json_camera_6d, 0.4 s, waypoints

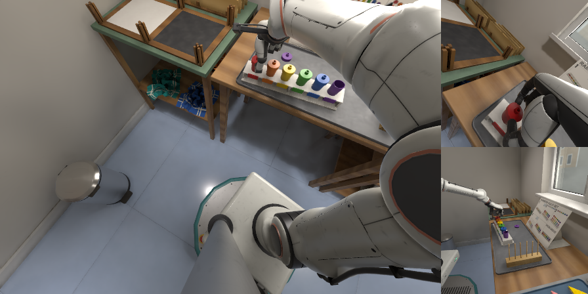R 148 -337 641, 0 34 94, 13 -93 34, 23, tips 23 35 155, 24 97 156, 9 64 89, -14 61 80, -31 59 72. Base. Camera 551, 0 -37 -93
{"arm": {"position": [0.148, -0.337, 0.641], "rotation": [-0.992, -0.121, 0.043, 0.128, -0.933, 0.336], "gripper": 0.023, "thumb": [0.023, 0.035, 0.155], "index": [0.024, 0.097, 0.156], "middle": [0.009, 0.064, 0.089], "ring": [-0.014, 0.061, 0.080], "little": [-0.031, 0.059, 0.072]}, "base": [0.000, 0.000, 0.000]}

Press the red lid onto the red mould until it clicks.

{"arm": {"position": [0.148, -0.334, 0.644], "rotation": [-0.992, -0.121, 0.045, 0.129, -0.931, 0.343], "gripper": 0.008, "thumb": [0.024, 0.041, 0.153], "index": [0.025, 0.092, 0.155], "middle": [0.009, 0.063, 0.089], "ring": [-0.014, 0.060, 0.080], "little": [-0.030, 0.059, 0.072]}, "base": [0.000, 0.000, 0.000]}
